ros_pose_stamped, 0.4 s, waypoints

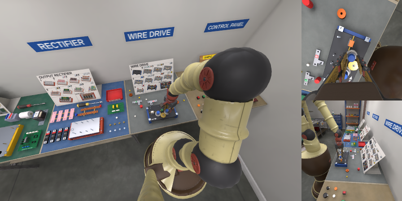R 368 -48 952, 0 0 -100, -92 -38 0, 32. Base. Camera 41 176 1730, 50 -12 -86, -23 -97 0
pose: {position: {x: 0.3679, y: -0.0485, z: 0.9517}, orientation: {x: 0.831, y: -0.556, z: 0.001, w: 0.002}}
gripper: {position: 0.0322}
base: {forward: 0.0000, left: 0.0000, turn_left: 0.000}

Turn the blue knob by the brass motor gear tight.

pose: {position: {x: 0.3681, y: -0.0485, z: 0.9516}, orientation: {x: 0.986, y: -0.167, z: 0.001, w: 0.002}}
base: {forward: 0.0001, left: 0.0000, turn_left: 0.000}
